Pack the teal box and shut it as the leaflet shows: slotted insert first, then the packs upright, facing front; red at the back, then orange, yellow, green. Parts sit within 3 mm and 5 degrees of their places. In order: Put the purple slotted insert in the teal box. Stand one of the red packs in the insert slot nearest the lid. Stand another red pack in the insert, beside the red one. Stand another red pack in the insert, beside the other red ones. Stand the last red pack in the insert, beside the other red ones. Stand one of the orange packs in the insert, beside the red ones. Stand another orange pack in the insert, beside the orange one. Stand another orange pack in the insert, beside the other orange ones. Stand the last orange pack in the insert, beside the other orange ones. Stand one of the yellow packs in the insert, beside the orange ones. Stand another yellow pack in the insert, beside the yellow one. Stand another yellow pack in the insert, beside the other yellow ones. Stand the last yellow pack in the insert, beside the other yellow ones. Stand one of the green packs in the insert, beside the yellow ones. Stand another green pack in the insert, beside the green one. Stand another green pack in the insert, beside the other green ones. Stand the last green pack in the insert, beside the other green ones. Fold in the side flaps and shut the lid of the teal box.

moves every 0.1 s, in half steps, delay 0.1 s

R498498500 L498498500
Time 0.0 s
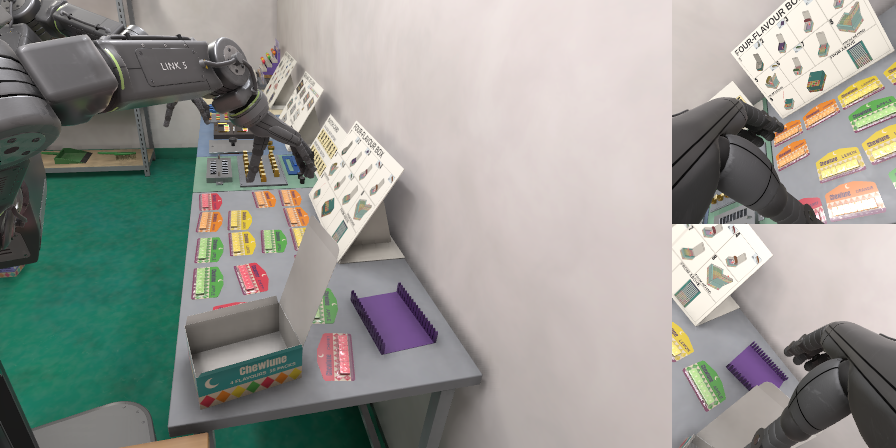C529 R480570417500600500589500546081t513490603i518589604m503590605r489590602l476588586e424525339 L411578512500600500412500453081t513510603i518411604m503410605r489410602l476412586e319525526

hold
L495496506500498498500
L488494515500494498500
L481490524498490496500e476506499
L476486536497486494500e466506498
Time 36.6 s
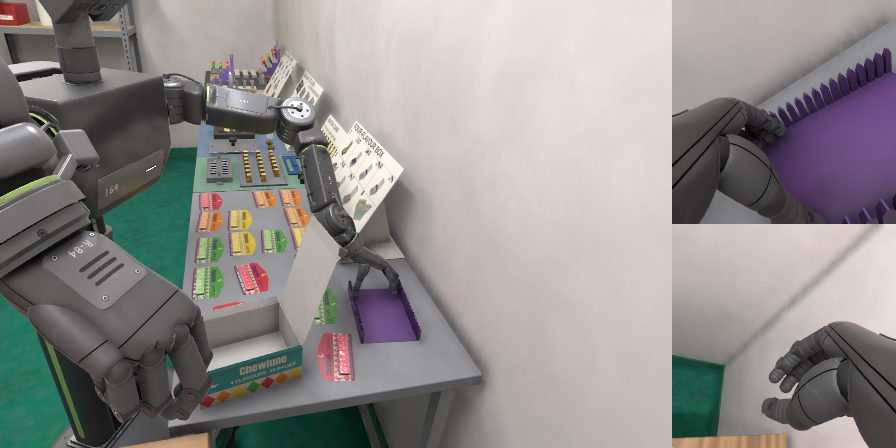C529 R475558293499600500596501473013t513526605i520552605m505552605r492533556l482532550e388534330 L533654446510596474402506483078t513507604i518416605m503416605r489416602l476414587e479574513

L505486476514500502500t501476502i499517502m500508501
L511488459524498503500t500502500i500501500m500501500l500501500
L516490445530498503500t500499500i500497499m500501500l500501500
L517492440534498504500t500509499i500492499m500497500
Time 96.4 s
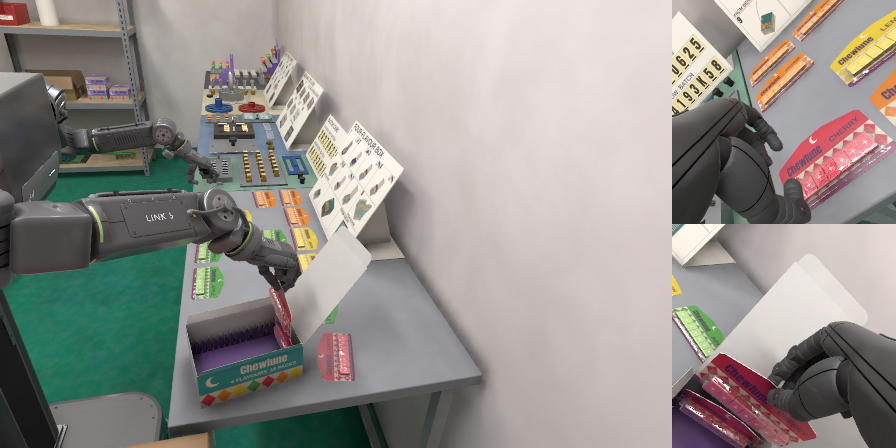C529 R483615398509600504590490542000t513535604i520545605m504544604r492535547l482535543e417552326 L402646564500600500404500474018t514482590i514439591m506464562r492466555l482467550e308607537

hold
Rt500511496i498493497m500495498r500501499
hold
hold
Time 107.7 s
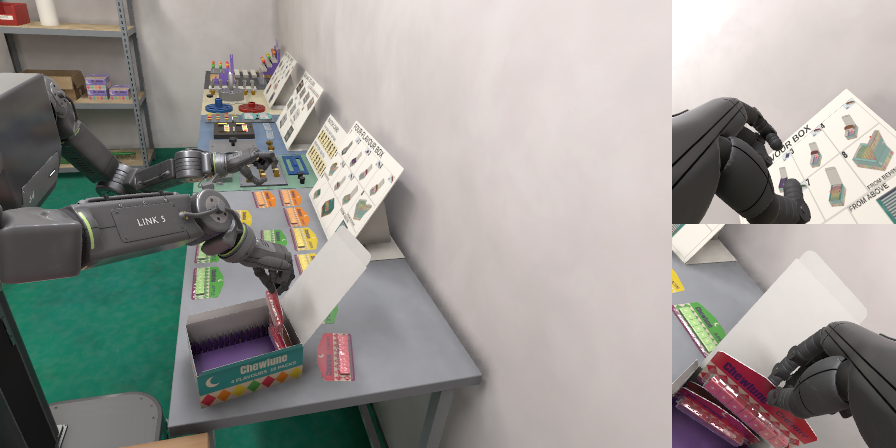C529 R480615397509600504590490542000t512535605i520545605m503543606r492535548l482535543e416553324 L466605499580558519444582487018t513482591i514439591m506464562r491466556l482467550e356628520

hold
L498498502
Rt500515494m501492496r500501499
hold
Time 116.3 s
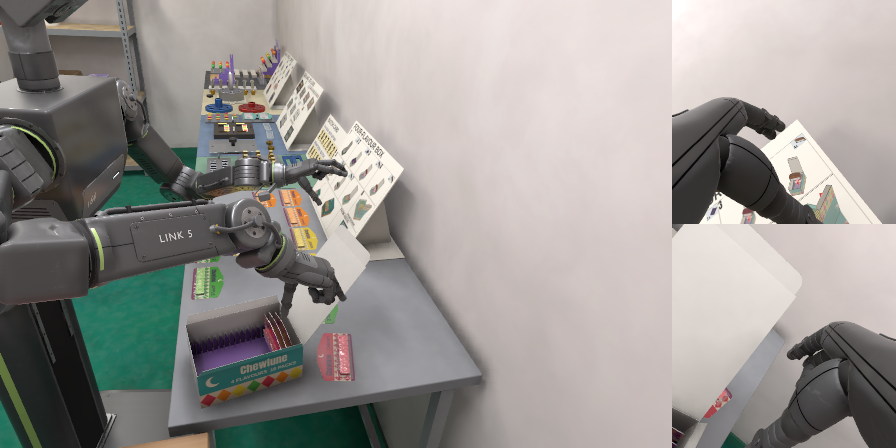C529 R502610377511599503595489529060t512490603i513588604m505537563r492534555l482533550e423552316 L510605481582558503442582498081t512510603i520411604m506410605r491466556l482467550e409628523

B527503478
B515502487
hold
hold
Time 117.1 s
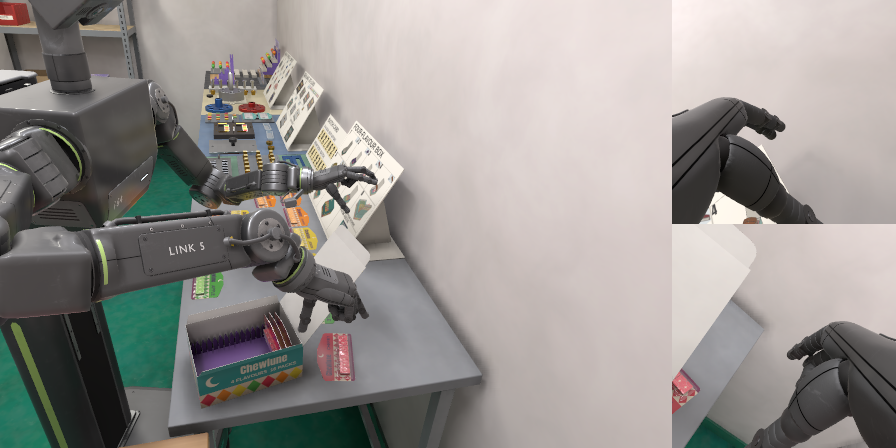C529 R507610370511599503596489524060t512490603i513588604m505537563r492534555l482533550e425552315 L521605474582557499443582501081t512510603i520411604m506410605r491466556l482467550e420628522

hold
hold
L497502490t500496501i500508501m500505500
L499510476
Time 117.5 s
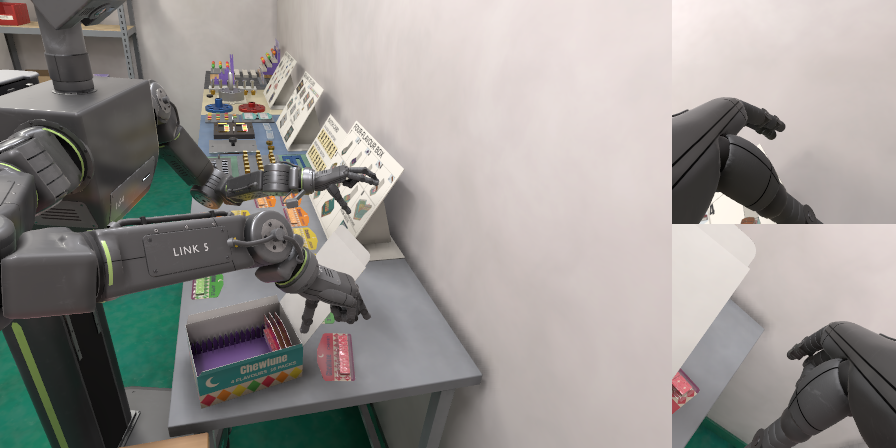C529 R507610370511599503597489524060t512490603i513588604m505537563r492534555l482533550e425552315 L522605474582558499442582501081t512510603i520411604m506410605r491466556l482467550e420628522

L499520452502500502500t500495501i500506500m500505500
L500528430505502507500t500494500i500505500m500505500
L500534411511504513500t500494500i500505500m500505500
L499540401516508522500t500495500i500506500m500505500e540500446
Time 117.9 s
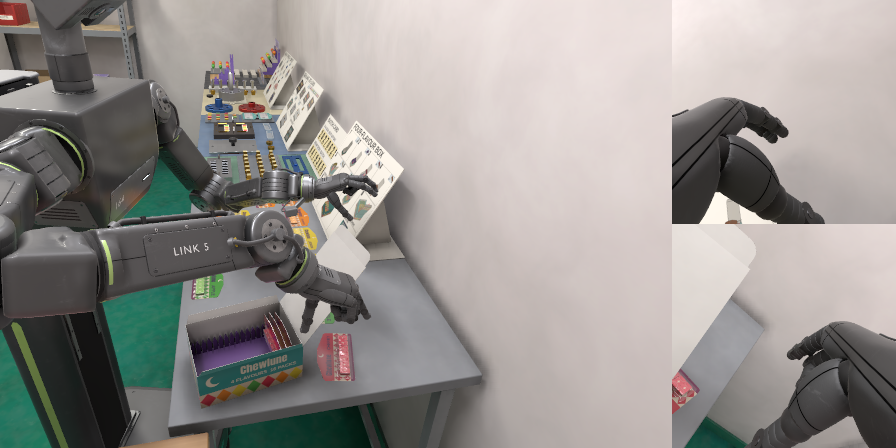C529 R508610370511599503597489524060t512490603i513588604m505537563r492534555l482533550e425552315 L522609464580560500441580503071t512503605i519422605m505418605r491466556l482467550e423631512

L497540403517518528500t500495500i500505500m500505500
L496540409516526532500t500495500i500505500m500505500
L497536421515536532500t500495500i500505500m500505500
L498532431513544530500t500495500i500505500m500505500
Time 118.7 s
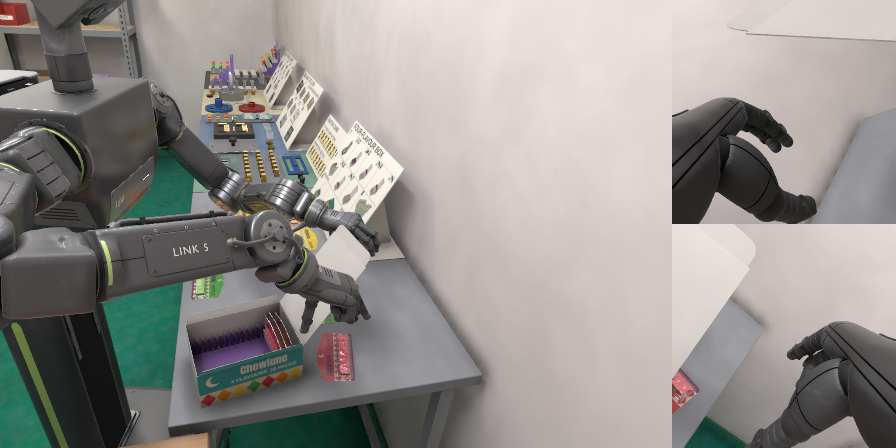C529 R508610370511599503597489524060t512490603i513588604m505537563r492534555l482533550e425552315 L522623435554583486429555544046t512491604i519435605m505430605r491466556l482467550e440621511

L498522466506556519500t500496500i500505500m500505500
L498520468506556517500t500496500i500505500m500505500
L497520470504556517500t500496500i500505500m500505500
L497522472506556517500t500496500i500505500m500505500
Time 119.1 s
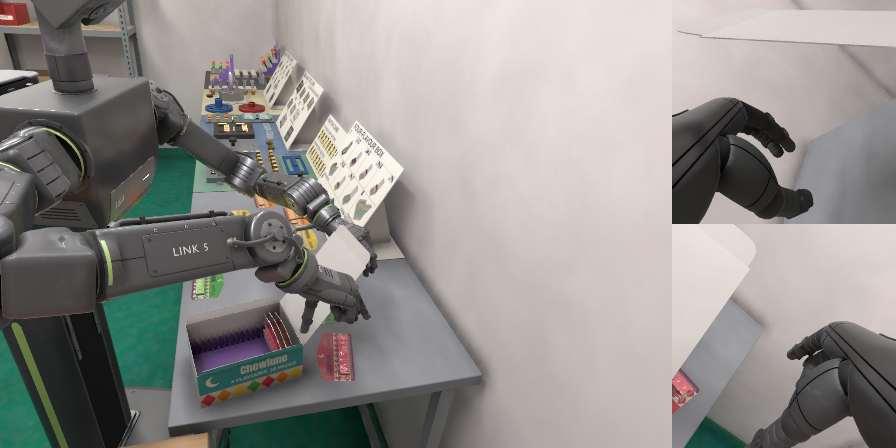C529 R508610370511599503597489524060t512490603i513588604m505537563r492534555l482533550e425552315 L521628428540588475441546566036t512486604i519440605m505436605r491466556l482467550e447613515

L497522472506554515500t500496500i500505500m500505500
L497522472507554513500t500496500i500505500m500505500
L495524471507554513500t500495500i500505500m500505500
L493526469507554513500t500495500i500505500m500505500
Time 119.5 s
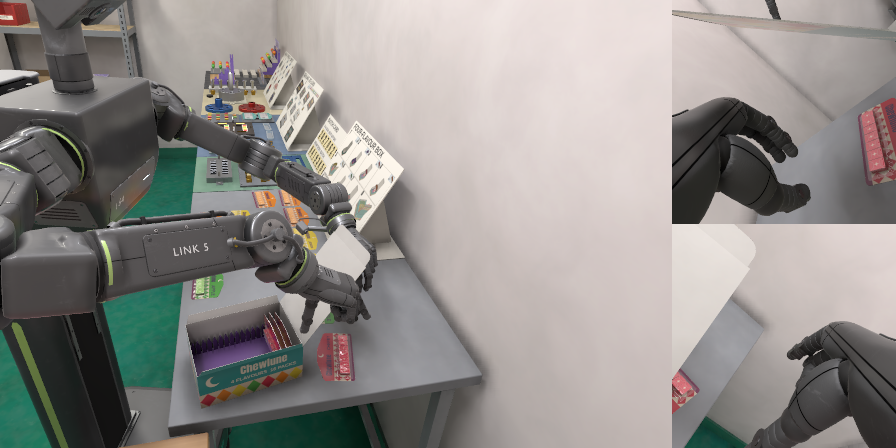C529 R508610370511599503597489524060t512490603i513588604m505537563r492534555l482533550e425552315 L520633422520593469466536587024t512481604i520447605m505443605r491466556l482467550e458599512

L491530471505552511500t500495500i500505500m500505500
L487532474505546509500t500495500i500505500m500505500
L486530482504532504500t500495500i500505500m500505500
L485524490502516502500t500495500i500506500m500505500
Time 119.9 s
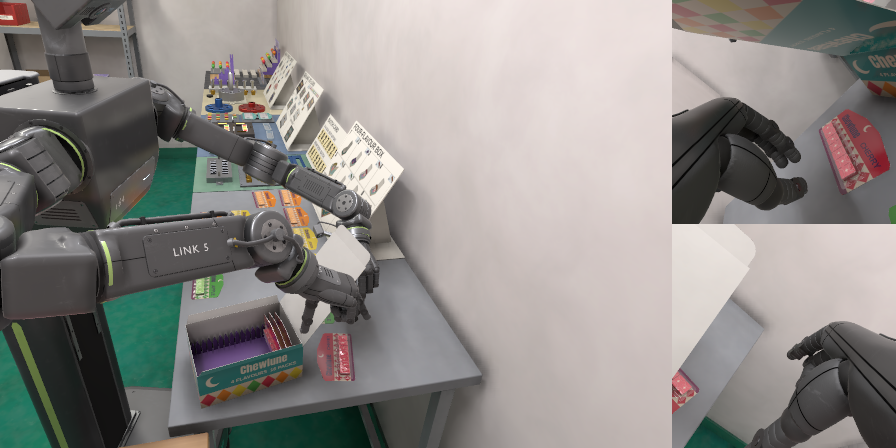C529 R508610370511599503597489524060t512490603i513588604m505537563r492534555l482533550e425552315 L519639417505595469489532594013t513476605i520452606m505448605r491466556l482467550e461600502

L488514497t500495500m500505500
Lt500495500m500505500
L496500502500500500500t500495500m500505500
Lt500495500
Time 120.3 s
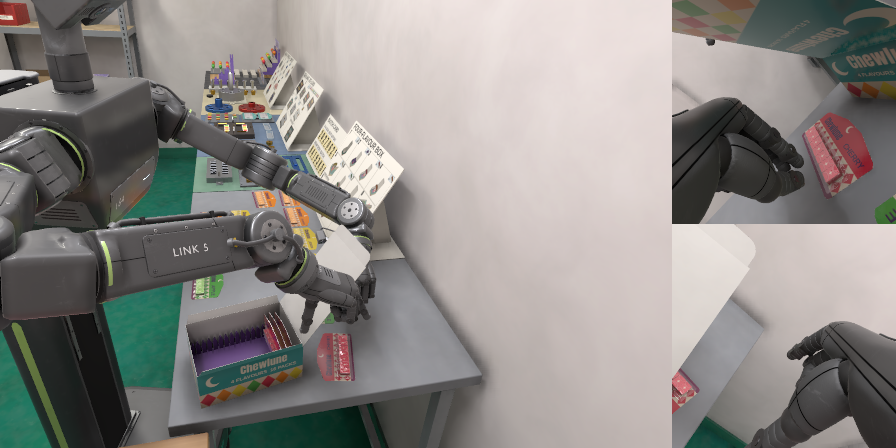C529 R507610370511599503597489524060t512490603i513588604m505537563r492534555l482533550e425552315 L517642415502595469496531595000t513469605i520458606m505455606r491466556l482467550e461601498

Lt500495500
L498502502t500495498i500503499m500503498
L490514501t501492497i499504498m499505498r500500498l500500498
L482526502500502500500m499504498
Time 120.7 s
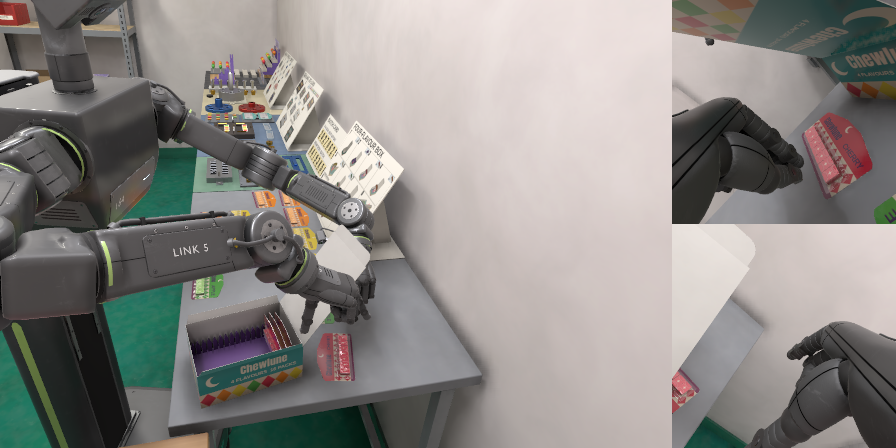C529 R508610370511599503597489524060t512490603i513588604m505537563r492534555l482533550e425552315 L517642415501595469496531595000t513466605i520458606m506458605r491466556l482467550e461601498

L480536502t500496498i499502499m500502499r500500497l501500498
L484538502t500496499l501500498
L488538501r500500498
L492534501r500499498l500499499
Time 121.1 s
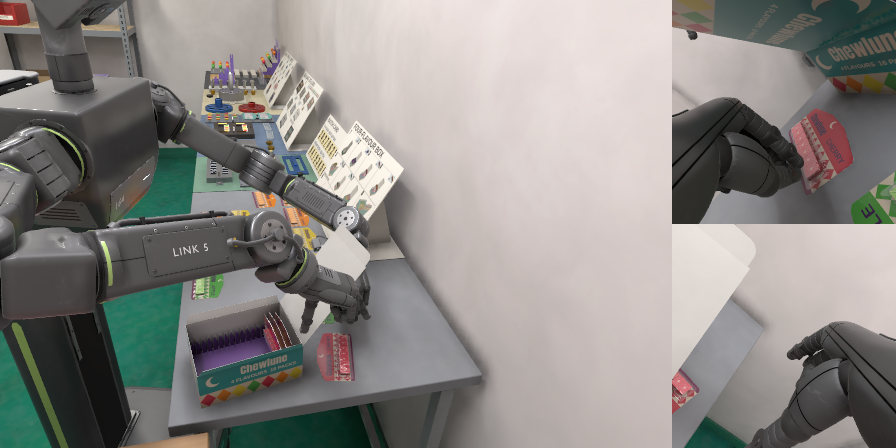C529 R507610370511599503597489524060t512490603i513588604m505537563r492534555l482533550e425552315 L514648415501595469497531595000t512465604i520458605m505459605r492466553l482467548e459604498

L494528501l500499499
L496520502
L498512502
hold
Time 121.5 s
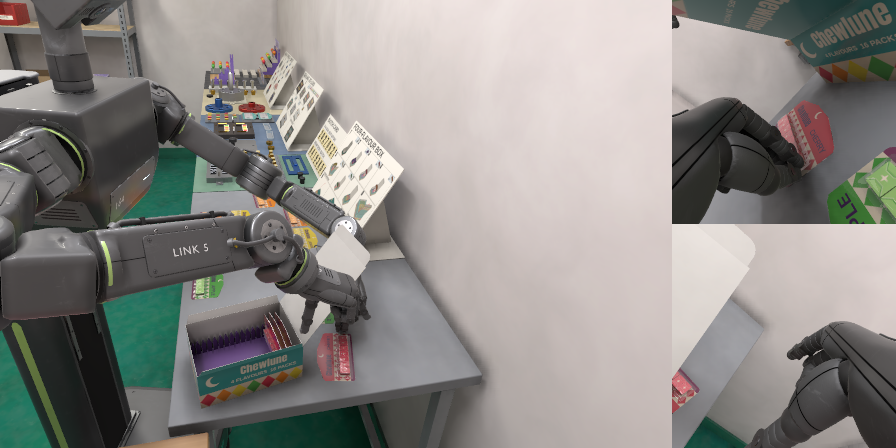C529 R508610370511599503597489524060t512490603i513588604m505537563r492534555l482533550e425552315 L513654415501595469497531595000t512465604i520458605m506458605r492466551l482466546e458606497

L498502496
L497498490
L499498478
L500498468
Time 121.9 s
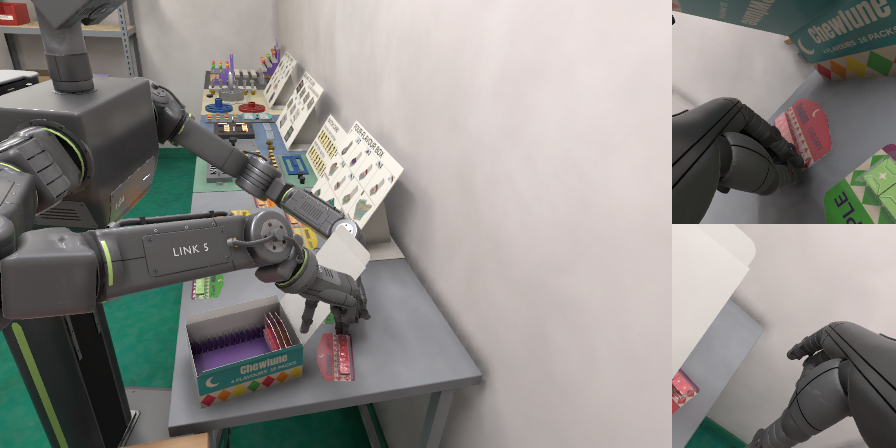C529 R508610370511599503597489524060t512490603i513588604m505537563r492534555l482533550e425552315 L513655414501595469497531595000t512465604i520458605m506458605r492466551l482466546e458607495

L500498462
L499498460
L498498468
L498498480
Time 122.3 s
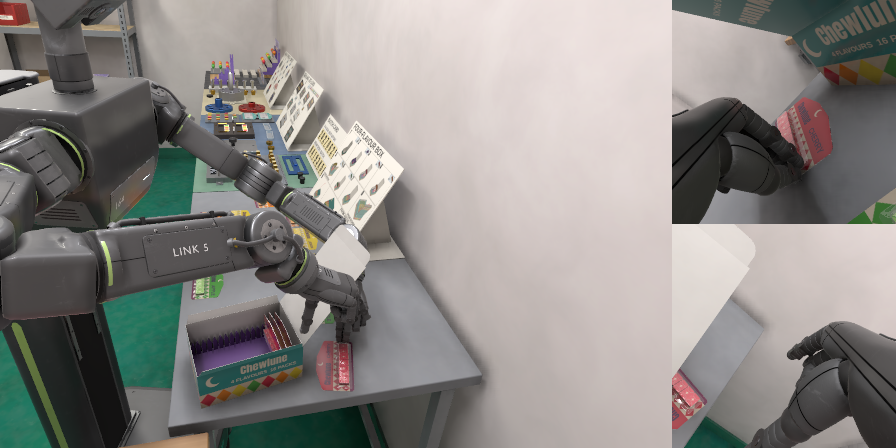C529 R508610370511599503597489524060t512490603i513588604m505537563r492534555l482533550e425552315 L514655407501595469497531595000t512465604i520458605m506458605r492466551l482466546e459606487

L498494502
L496490518e504494519
L497484528e505494531
L499480530
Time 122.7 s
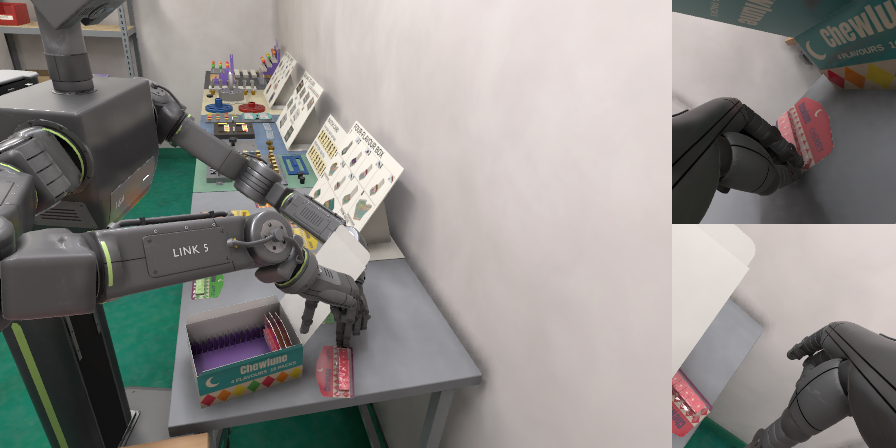C529 R508610370511599503597489524060t512490603i513588604m505537563r492534555l482533550e425552315 L513654406501595469497531595000t512465604i520458605m506458605r492466551l482466546e459605488

L504464537
L509448541
L518434540
L520432533
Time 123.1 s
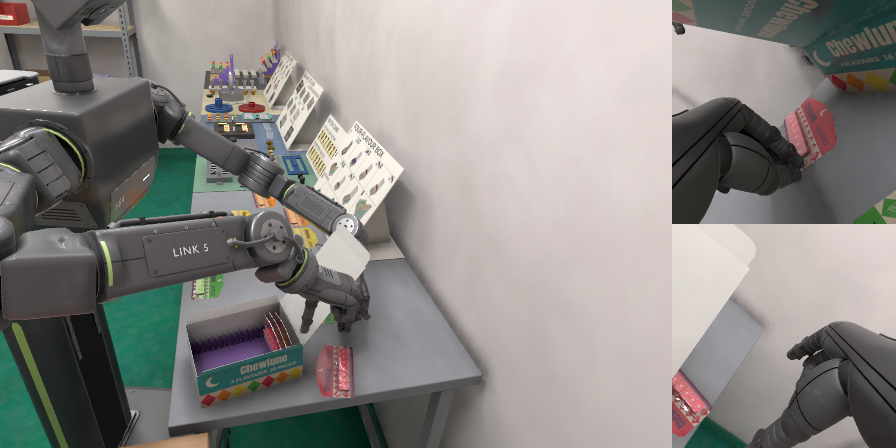C529 R508610370511599503597489524060t512490603i513588604m505537563r492534555l482533550e425552315 L515647413501595469497531595000t512465604i520458605m506458605r492466551l482466546e460602497

L520442520
L515458512
hold
L502490502
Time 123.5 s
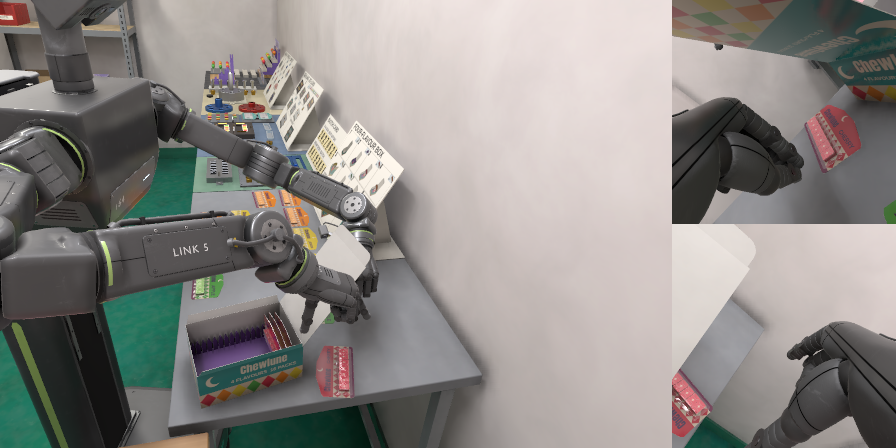C529 R508610370511599503597489524060t512490603i513588604m505537563r492534555l482533550e425552315 L518638416501595469497531595000t512465604i520458605m506458605r492466551l482466546e462599498

hold
hold
hold
L498494518
L498488536
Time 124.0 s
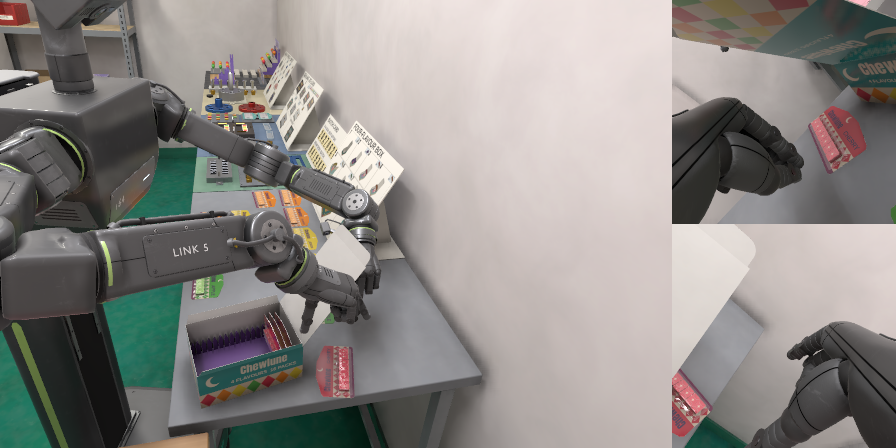C529 R508610370511599503597489524060t512490603i513588604m505537563r492534555l482533550e425552315 L519637416501595469497531595000t512465604i520458605m506458605r492466551l482466546e462598498

L499478566e494490552
L499470595e490486571
L501464617e485484583
L502460627e481484582
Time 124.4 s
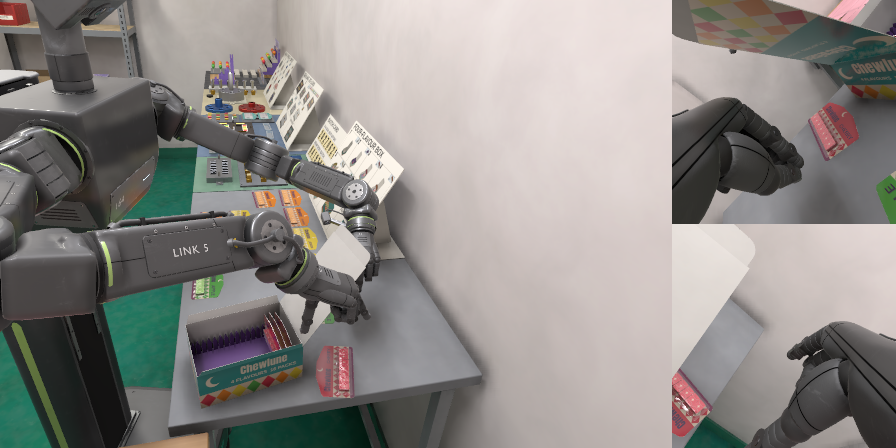C529 R508610370511599503597489524060t512490603i513588604m505537563r492534555l482533550e425552315 L519634426501595469497531595000t512465604i520458605m506458605r492466551l482466546e461597507

L500460627e479482576
L501462617
L500470593
L499478562
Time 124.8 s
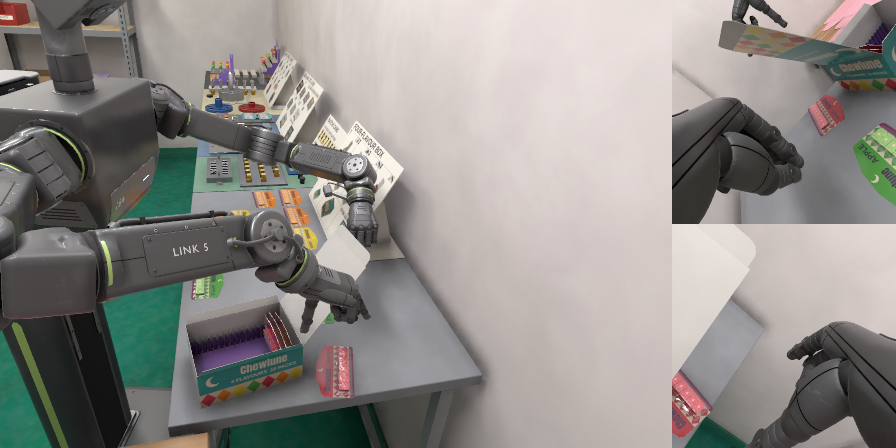C529 R508610370511599503597489524060t512490603i513588604m505537563r492534555l482533550e425552315 L519627448502595469497531595000t512465604i520458605m506458605r492466551l482466546e457594522

L498488534
hold
hold
hold
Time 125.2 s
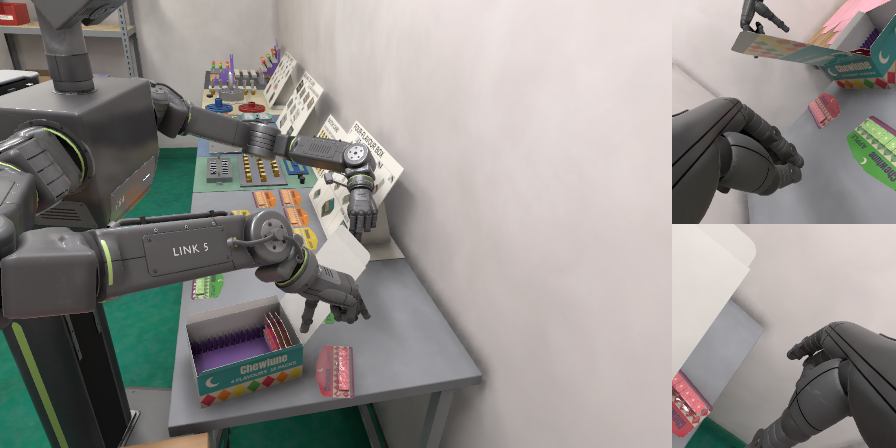C529 R508610370511599503597489524060t512490603i513588604m505537563r492534555l482533550e425552315 L519625457501595469497531595000t512465604i520458605m506458605r492466551l482466546e455593526

B499500500
B493496500
B481490500
B468484500
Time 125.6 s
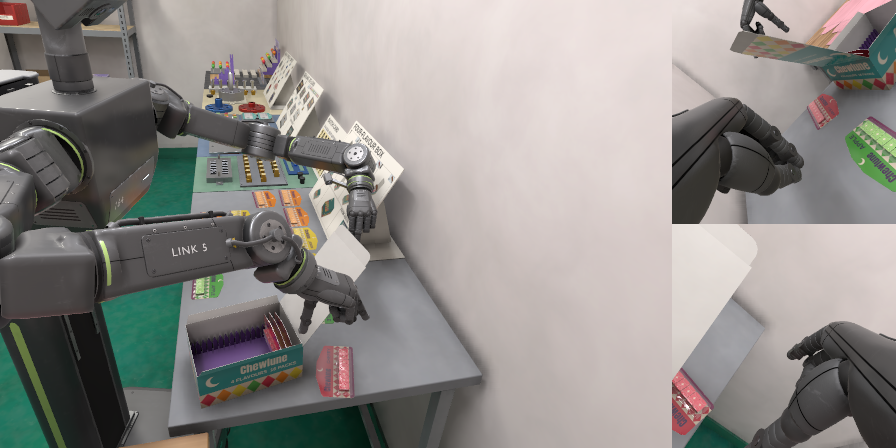C529 R506610370510599502597489524060t512490603i513588604m505537563r492534555l482533550e424552314 L518625456501595469497531595000t512465604i520458605m506458605r492466551l482466546e454593525

B458479499
B451475499
B448474499
B450475500
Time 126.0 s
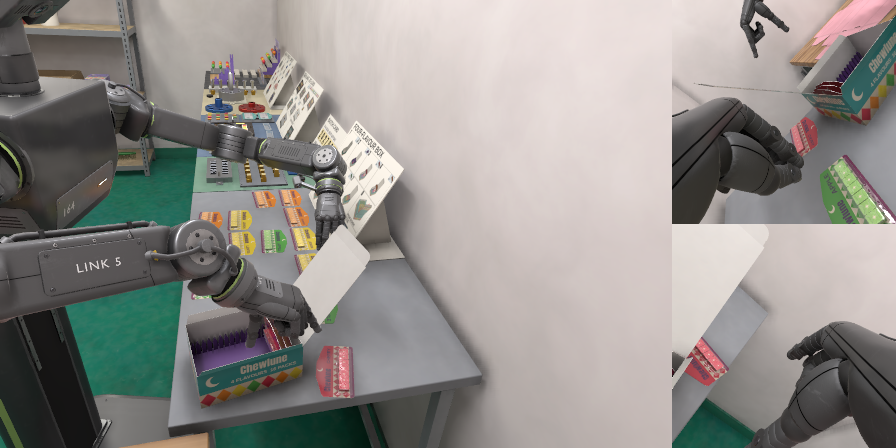C529 R482610358511599503597488523060t512490603i513588604m505537563r492534555l482533550e400552303 L495624444501595469497531595000t512465604i520458605m506458605r492466551l482466546e431593514

B456478500
B465482499
B477488499
hold
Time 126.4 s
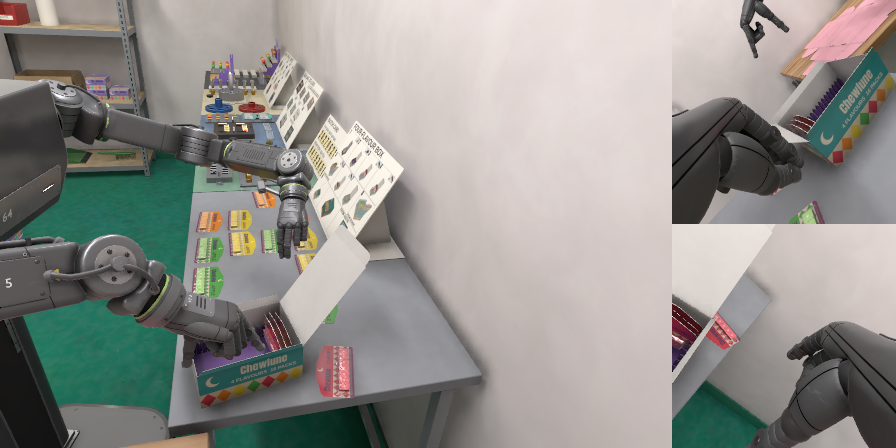C529 R467610350511599503597488523060t512490603i513588604m505537563r492534555l482533550e385552295 L479624436501595469497531595000t512465604i520458605m506458605r492466551l482466546e416593506

hold
hold
hold
hold
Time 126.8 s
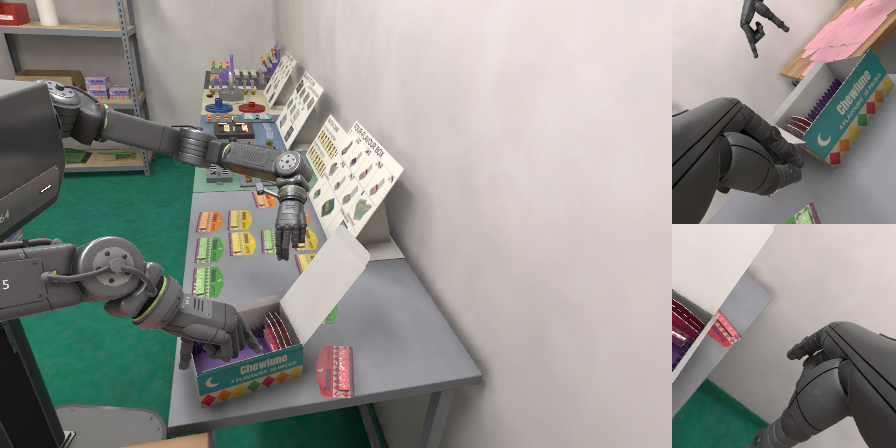C529 R468611351510599503597489523060t512490603i513588604m505537563r492534555l482533550e385552295 L480625437500595469497531595000t512465604i520458605m506458605r492466551l482466546e416593506

hold
hold
hold
hold
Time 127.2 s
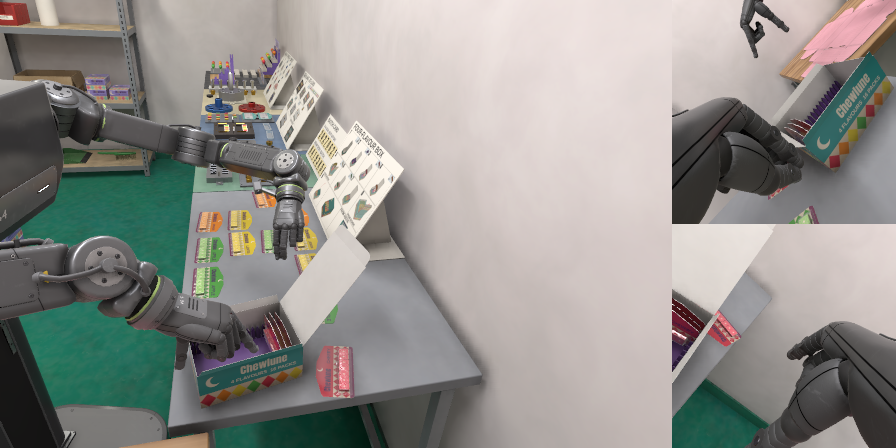C529 R467610350511599503597489523060t512490603i513588604m505537563r492534555l482533550e384552295 L479625437501595469497531595000t512465604i520458605m506458605r492466551l482466546e415593506

hold
hold
hold
R498500502
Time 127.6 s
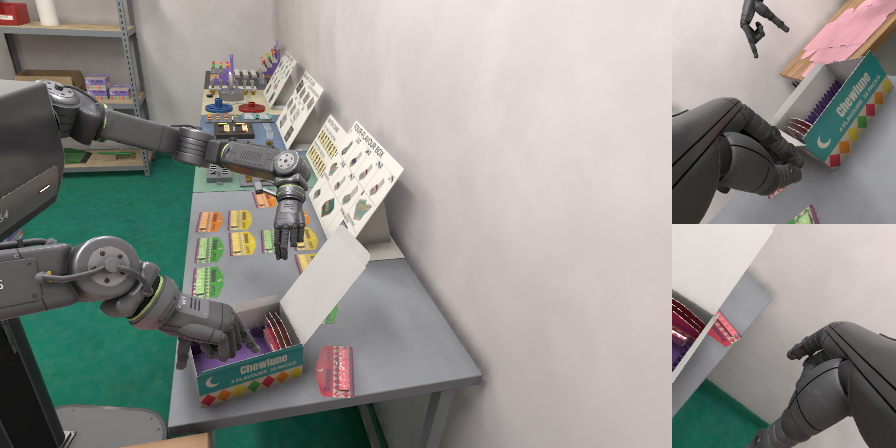C529 R467610351511599503597489523060t512490603i513588604m505537563r492534555l482533550e384552295 L479625437501595469497531595000t512465604i520458605m506458605r492466551l482466546e415593506

R498510502e504510502 L498510502e502510496
R498526502e504526502 L498526502e502528496
R498542500e504542502 L498544500e502544496
R498552500e504552502 L498554500e502552496
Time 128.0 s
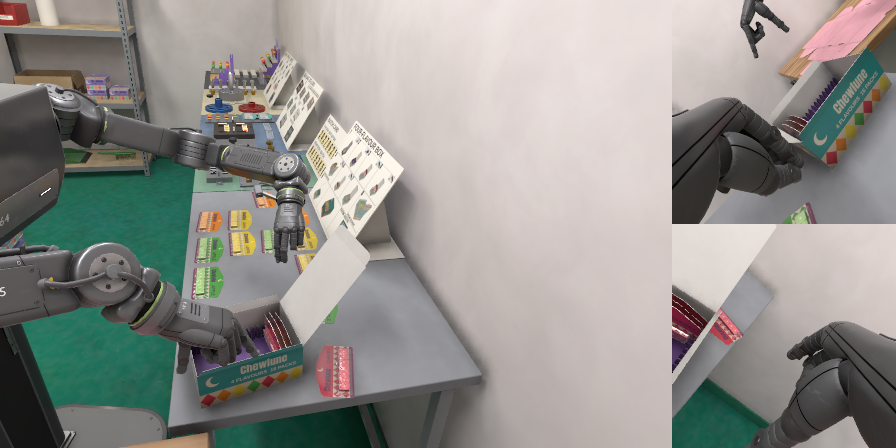C529 R467613351511599503597489523060t512490603i513588604m505537563r492534555l482533550e384554295 L479628437501595469497531595000t512465604i520458605m506458605r492466551l482466546e415595506

R498554502e504554502 L498554500e502554496
R498544502e502550500 L498544502e502550498
R498526502 L498526502
hold
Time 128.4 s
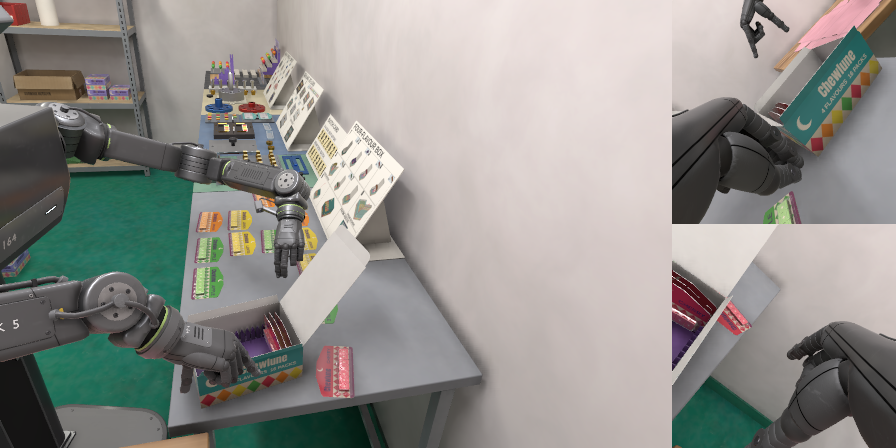C529 R467623351511599503597489523060t512490603i513588604m505537563r492534555l482533550e384565295 L479638437501595469497531595000t512465604i520458605m506458605r492466551l482466546e415606506

hold
R509502509t500501500i500499500
R526506517t500506501i500493501
R553512532504502502500t500509499i499489495
